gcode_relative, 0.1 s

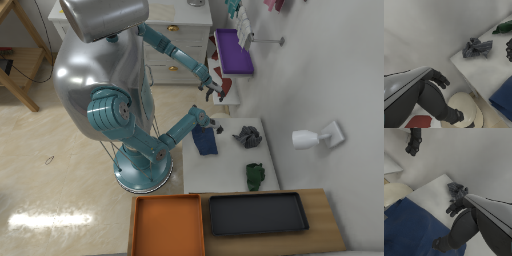R 464 -27 67, -1 0 -100, 100 0 -1, 70, tips 15 4 124, 21 89 125, 4 89 125. L 503 179 102, 0 -17 -99, -100 0 0, 70, tips 15 -4 125, 21 -89 125, 4 -89 125. Base. Camera 239 -595 1079, 10 50 -86, 99 -7 8

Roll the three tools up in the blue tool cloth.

T1 G91 G1 X-0.4 Y0.4 Z-4.4 A0.2 B-0.1 C0.5 S71.6
T1 M100 (thumb) 0.0 -1.0 0.0
T1 M100 (index) 0.0 1.0 0.0
T2 G91 G1 X0.0 Y0.0 Z0.0 A0.0 B0.0 C0.0 S69.7
